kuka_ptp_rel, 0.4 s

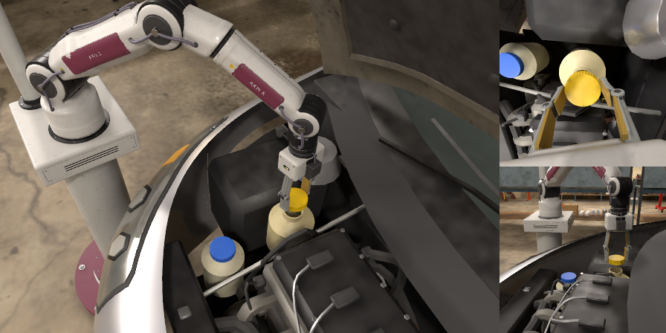R joints 53 53 71 0 55 -151, 408 -511 409, 1 -2 -100, 99 15 1, 67. Camera -57 -956 1229, 39 54 -75, 83 -55 3

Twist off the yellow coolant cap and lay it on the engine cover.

PTP_REL {A1 2.70, A2 -1.67, A3 -1.21, A4 4.56, A5 -0.86, A6 24.54}
GRIP(63.5)
